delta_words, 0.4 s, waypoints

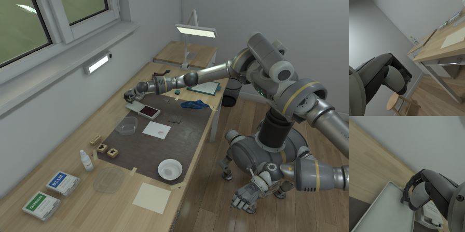R -312 858 1117, -16 98 9, -83 -18 52, 0, tips 15 31 90, 17 42 91, 5 37 55, -9 34 50, -18 33 45. L 219 778 363, -43 85 -31, 72 53 46, 0, tips 18 -37 67, 15 -40 104, 5 -36 62, -8 -33 56, -19 -32 50. Camera 874, 0 66 75, 100 0 0

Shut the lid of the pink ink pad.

R right 8 up 37 near 5 tipaway 2 tipleft 4 open 1t501504498i500497498m500501499r500501499l500501499 L right 1 tipaway 0t500499500i499499501m500500500r500500500l500500501
